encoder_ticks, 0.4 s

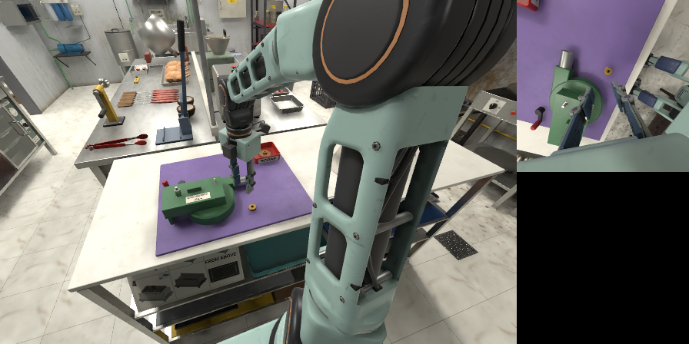R joints 32 12 38 111 -9 60 -114, 447 11 140, 1 0 -100, -83 -56 -1, 41. Torso joints 305. Base. Camera -1 109 588, 71 -24 -66, -31 -95 0
2415,2186,2482,3306,1948,2725,747,41,305,0,0,2048

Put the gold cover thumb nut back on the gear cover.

2447,2233,2479,3377,1898,2624,574,41,305,0,0,2048
